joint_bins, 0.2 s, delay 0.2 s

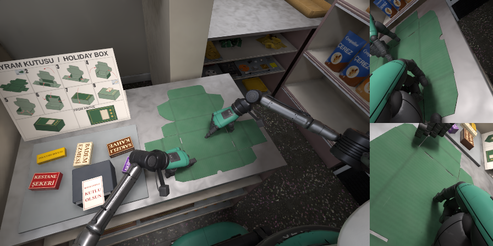R joints 54 33 -59 73 91 -67 -67, 513 -98 12, 1 2 -100, 0 100 2, 72, tips 15 -15 121, 15 101 125, 6 43 75, -10 40 66, -21 39 60. L joints 29 50 -47 107 80 -56 -46, 396 107 8, 1 -8 -100, -18 98 -8, 30, tips 16 -16 107, 16 -78 108, 6 -44 75, -10 -40 66, -22 -40 60. Torso joints 283. Base. Camera 148 205 696, 54 -21 -81, -29 -95 5

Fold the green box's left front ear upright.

128 128 128 128 128 128 128 153 128 128 128 128 130 128 128 128 128 128 128 128 128 128 128 128 128 128 128 128 128 128 80 128 128 128 128 128 128 128 128 128 128 128 128 128 128 128 128 128 128 128
